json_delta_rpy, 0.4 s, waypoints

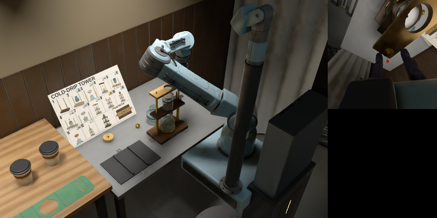R 492 -93 322, 0 0 -100, 61 79 0, 38. Base. Camera -513 946 1285, 57 -52 -63, -68 -74 0

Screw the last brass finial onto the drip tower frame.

{"arm": {"position": {"x": 45.7, "y": -13.6, "z": 20.1}, "rotation": {"roll": 0.0, "pitch": 0.0, "yaw": 9.3}}, "base": {"forward": 0.0, "left": -0.3, "turn_left": 0.0}}
